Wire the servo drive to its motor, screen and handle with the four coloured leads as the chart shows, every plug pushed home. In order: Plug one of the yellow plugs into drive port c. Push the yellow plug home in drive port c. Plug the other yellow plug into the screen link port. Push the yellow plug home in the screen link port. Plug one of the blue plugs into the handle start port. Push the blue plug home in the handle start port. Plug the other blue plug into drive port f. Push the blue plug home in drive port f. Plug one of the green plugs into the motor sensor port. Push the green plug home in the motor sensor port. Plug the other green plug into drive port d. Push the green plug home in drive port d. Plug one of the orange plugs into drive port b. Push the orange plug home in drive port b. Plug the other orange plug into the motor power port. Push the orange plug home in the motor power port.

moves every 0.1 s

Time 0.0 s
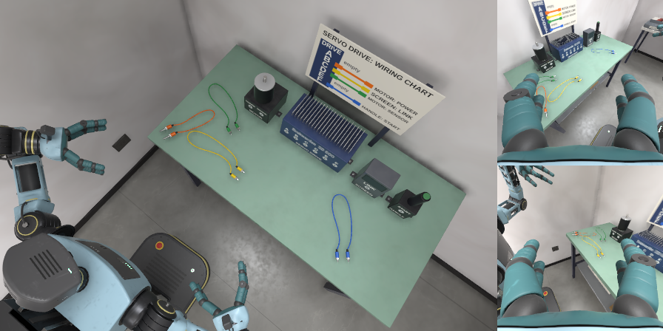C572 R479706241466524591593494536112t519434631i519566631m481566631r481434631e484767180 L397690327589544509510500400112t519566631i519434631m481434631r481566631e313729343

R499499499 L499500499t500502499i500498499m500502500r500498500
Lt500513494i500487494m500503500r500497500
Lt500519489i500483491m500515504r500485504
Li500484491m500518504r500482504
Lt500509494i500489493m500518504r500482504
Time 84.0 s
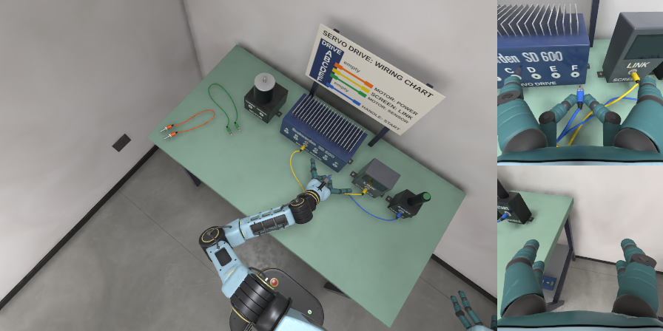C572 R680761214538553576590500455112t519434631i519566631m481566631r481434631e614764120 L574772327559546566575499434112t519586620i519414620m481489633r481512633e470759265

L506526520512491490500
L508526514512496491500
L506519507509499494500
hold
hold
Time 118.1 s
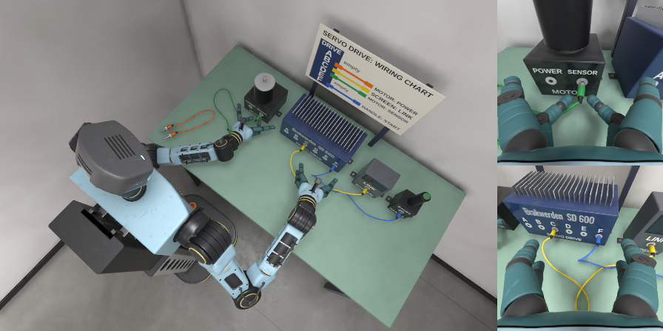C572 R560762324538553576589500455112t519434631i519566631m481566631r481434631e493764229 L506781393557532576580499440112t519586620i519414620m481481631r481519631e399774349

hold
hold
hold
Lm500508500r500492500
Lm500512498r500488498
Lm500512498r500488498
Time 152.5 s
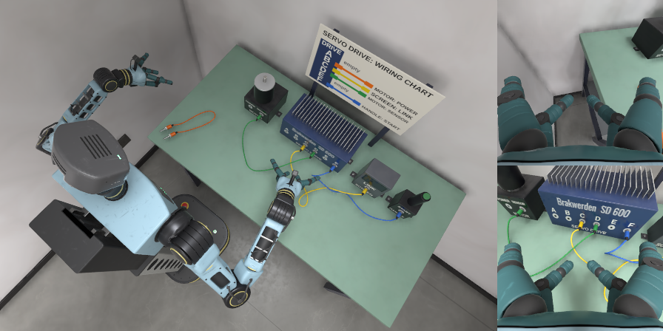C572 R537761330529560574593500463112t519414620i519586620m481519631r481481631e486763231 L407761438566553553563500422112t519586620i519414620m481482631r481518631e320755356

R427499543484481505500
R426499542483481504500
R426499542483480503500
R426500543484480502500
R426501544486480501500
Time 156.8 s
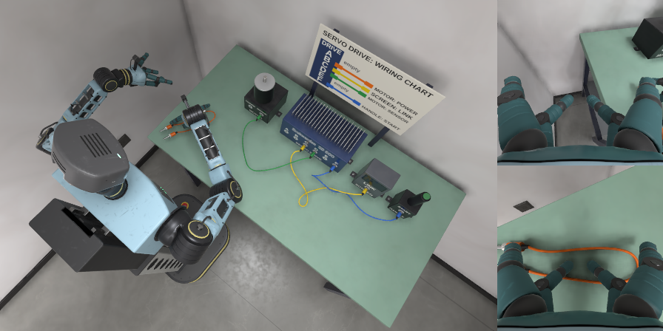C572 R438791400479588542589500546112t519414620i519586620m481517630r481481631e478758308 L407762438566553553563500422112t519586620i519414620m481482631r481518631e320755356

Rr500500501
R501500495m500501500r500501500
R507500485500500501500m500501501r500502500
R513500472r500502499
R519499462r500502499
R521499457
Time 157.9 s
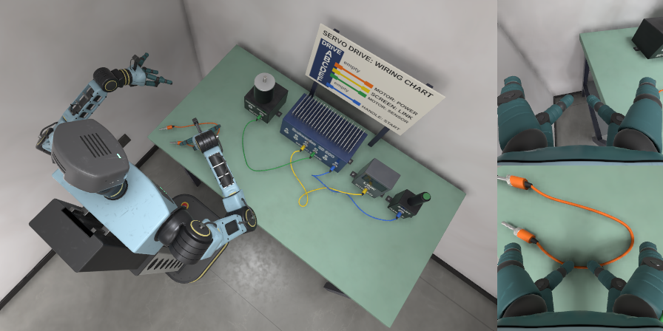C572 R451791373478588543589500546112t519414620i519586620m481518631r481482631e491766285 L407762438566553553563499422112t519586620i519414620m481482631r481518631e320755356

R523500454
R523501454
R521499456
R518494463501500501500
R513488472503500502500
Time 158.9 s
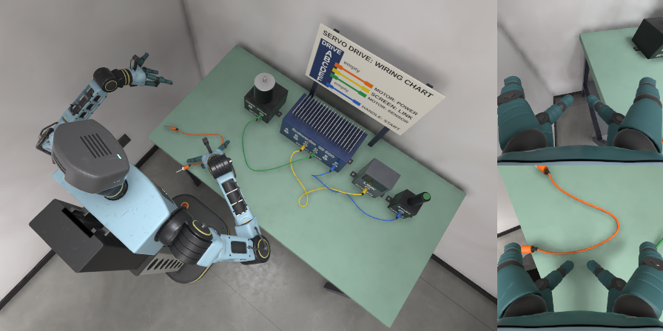C572 R460783354474583549589500546112t519414620i519586620m481518631r481482631e502763260 L407762438566553553563500422112t519586620i519414620m481482631r481518631e320755356

hold
hold
hold
hold
hold
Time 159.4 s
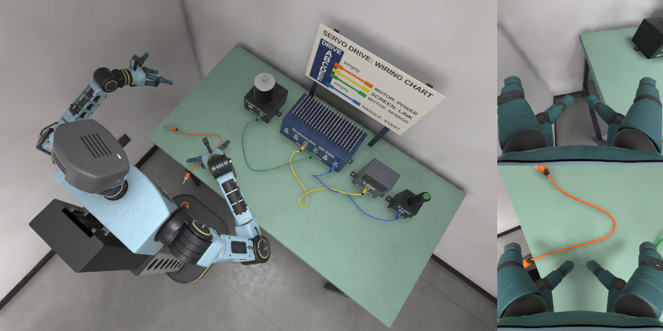C572 R460783354474583550589500546112t519414620i519586620m481518631r481482631e502763260 L407762438566553553563500422112t519586620i519414620m481482631r481518631e320755356

hold
hold
hold
hold
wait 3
R496499498500492500500
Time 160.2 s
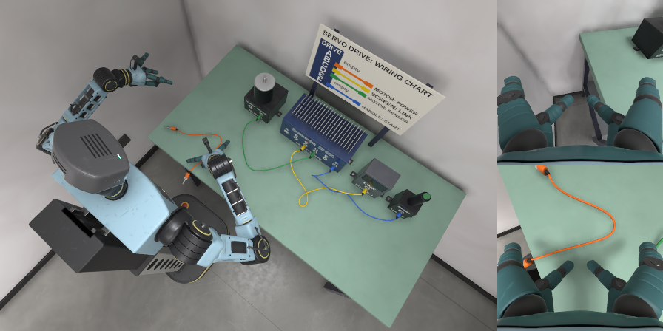C572 R460783354474583550589500546112t519414620i519586620m481518631r481482631e502763260 L407762438566553553563500422112t519586620i519414620m481482631r481518631e320755356

R493499498501483500500
R489498497501475500500
R488498497501470501500
R486497497500468501500
R486497497500467501500
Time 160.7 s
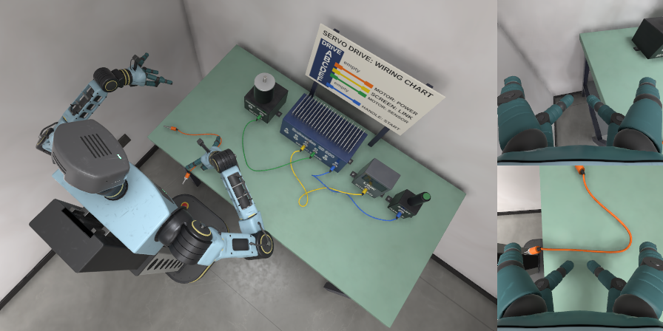C572 R455783353458583537566500575112t519414620i519586620m481518631r481482631e504761264 L407762438566553553563500422112t519586620i519414620m481482631r481518631e320755356

R486497497500467501500
R486497496501466501500
R486497496501466501500
R486497496500467501500
R487498496500467500500
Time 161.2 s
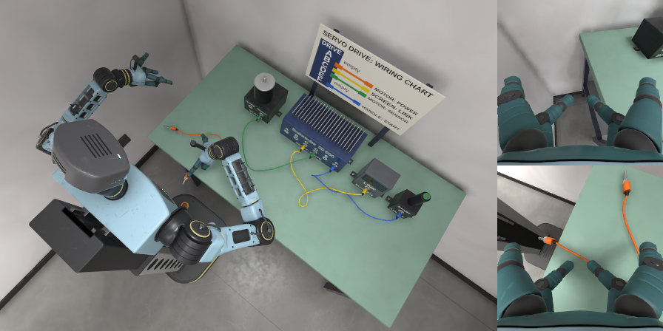C572 R449782352444582513523500597112t519414620i519586620m481518631r481482631e505759274 L407762438566553553563500422112t519586620i519414620m481482631r481518631e320755356

R487498495500467500500
R486499494500467500500
R486500492500467499500
R485501489500467498500
R485502487501467498500
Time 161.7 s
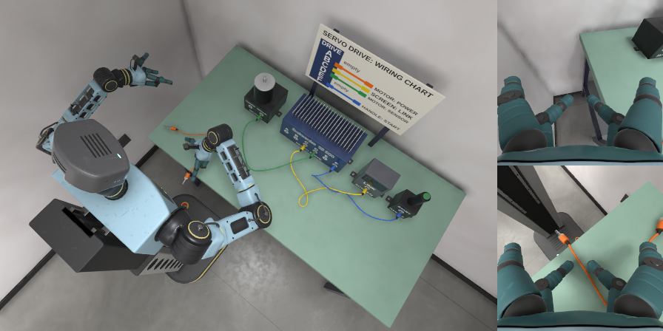C572 R443782348445583486476500597112t519414620i519586620m481518631r481482631e503756287 L407762438566553553563500422112t519586620i519414620m481482631r481518631e320755356

R485503484501467498500e497487527
R485505482502467497500e502480527
R485505481502467497500e503477527
R485507481502468497500e500478526
R488511484501474498500e499483521
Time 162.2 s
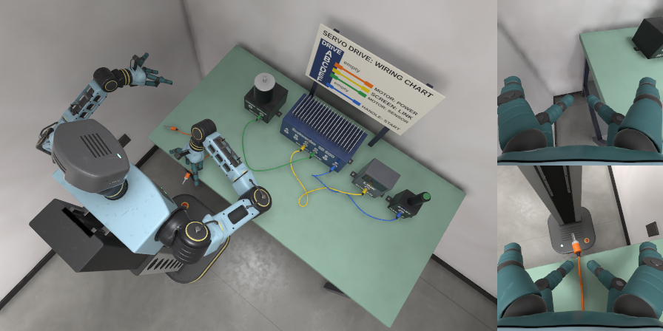C572 R436784341460585466434499575112t519414620i519586620m481518631r481482631e503750298 L407762438566553553563500422112t519586620i519414620m481482631r481518631e320755356

R492515488501481498500e498490513
R496513492
hold
hold
hold
hold
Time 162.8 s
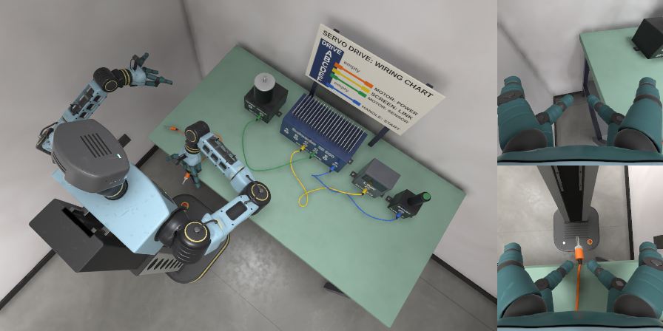C572 R435788339466586462425500567112t519414620i519586620m481518631r481482631e502747301 L407762438566553553563500422112t519586620i519414620m481482631r481518631e320755356

R499504497500499500500
R497509495
R496513493
R495514492
R495514491500499500500
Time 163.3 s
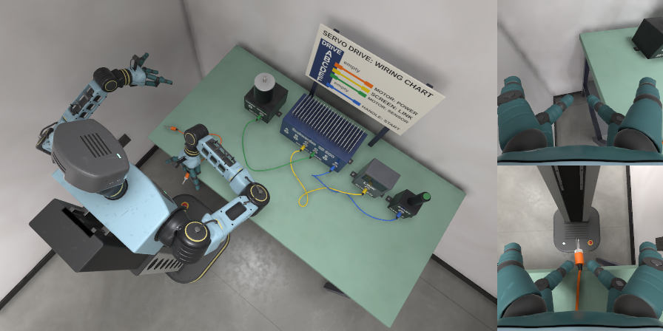C572 R434792337466586461425500566112t519414620i519586620m481518631r481482631e502749300 L407762438566553553563500422112t519586620i519414620m481482631r481518631e320755356

R495513492
R497509494
hold
hold
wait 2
Rm500487497r500512498
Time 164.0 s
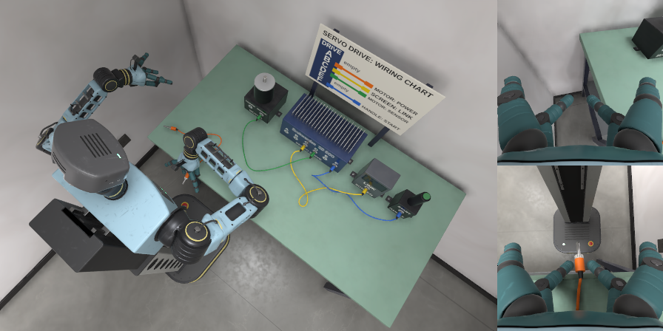C572 R433795336466586461424500565112t519414620i519586620m481518631r481482631e501750299 L407762438566553553563500422112t519586620i519414620m481482631r481518631e320755356

hold
Rm500488497r500512498
Rm500487496r500513496
hold
Rm500486495
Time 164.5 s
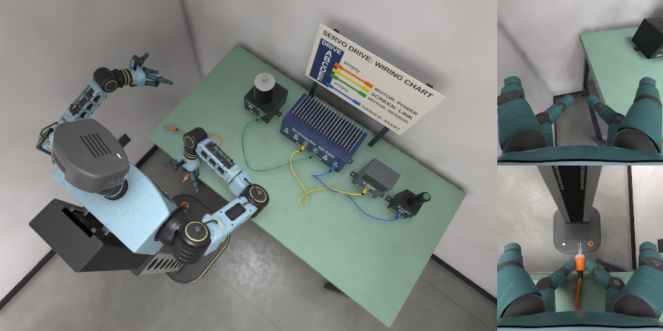C572 R433795336466586461424500565112t519414620i519586620m481513631r481486631e501750299 L407762438566553553563500422112t519586620i519414620m481482631r481518631e320755356

hold
hold
Rm500487495
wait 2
R500486499
R500472499
R502459500500502501500
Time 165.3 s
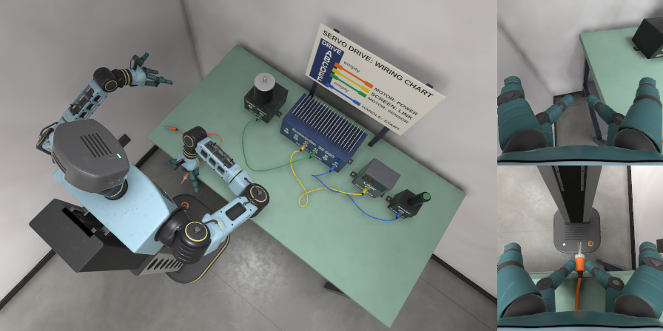C572 R433792336467586461424500565112t519414620i519586620m481513631r481486632e501749300 L407762438566553553563500422112t519586620i519414620m481482631r481518631e320755356

R505455502500506502500
R513462507498514503500
R519471511496521504500
R525481514495526506500
R527487516495529507500
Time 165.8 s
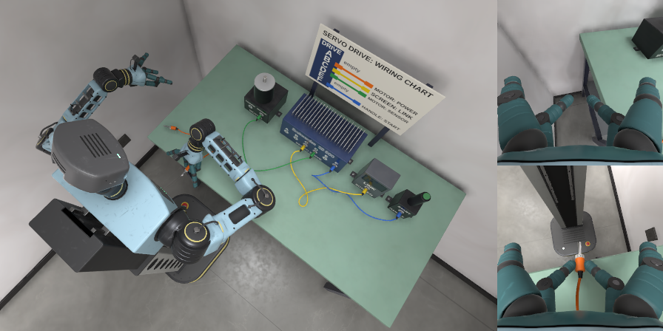C572 R438777339455583466439499579112t519414620i519586620m481513631r481486632e507746297 L407762438566553553563500422112t519586620i519414620m481482631r481518631e320755356

R528490516496530507500
R528492516496530507500
R528492516497530507500
R528492516498530507500
R528492515499530507500
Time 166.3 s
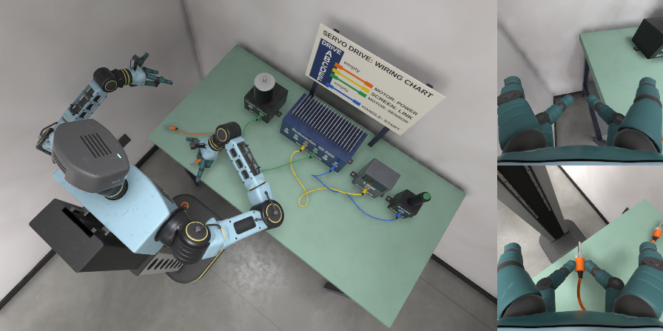C572 R449773347436576486478500598112t519414620i519586620m481513631r481486632e513746285 L407762438566553553563500422112t519586620i519414620m481482631r481518631e320755356

R528492515499530508500
R529492514500530508500e511497467
R529492514501531508500
R529491514502531507500
R529491514502530507500
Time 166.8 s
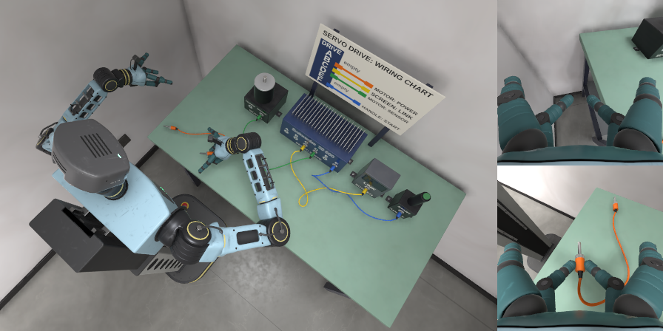C572 R461770354429568516522500598112t519414620i519586620m481513631r481486632e517746271 L407762438566553553563500422112t519586620i519414620m481482631r481518631e320755356

R529492513502530507500
R529493513503530507500
R529494511504530506500
R530494509504530506500
R531495507504531505500
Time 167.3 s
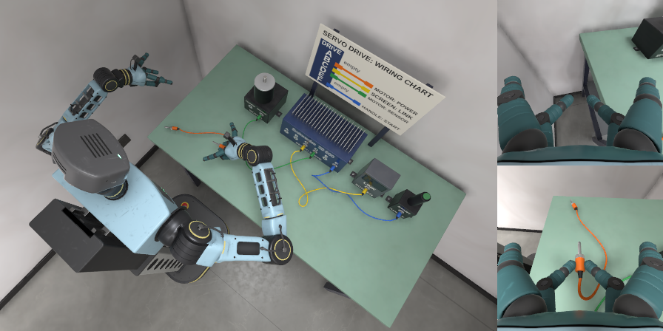C572 R473767360437561548561500580112t519414620i519586620m481513631r481486632e518744258 L407762438566553553563500422112t519586620i519414620m481482631r481518631e320755356

R532496505504531504500
R533498503504531503500
R535499502504531503500
R536500500504531502500
R537501498504531502500
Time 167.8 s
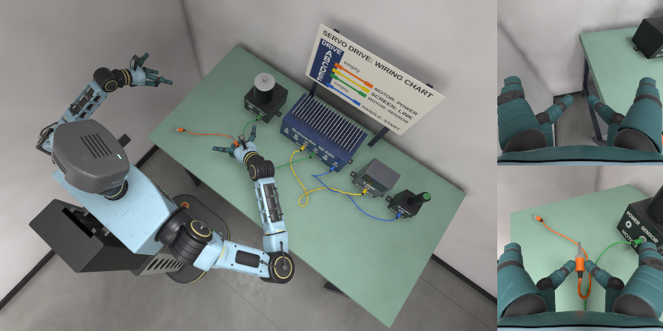C572 R488766362462555574589501545112t519414620i519586620m481513631r481486632e518740245 L407762438566553553563500422112t519586620i519414620m481482631r481518631e320755356

R537502496503531501500
R538504494503531501500
R539504493503531500500
R540506492502531499500
R541506492502531499500
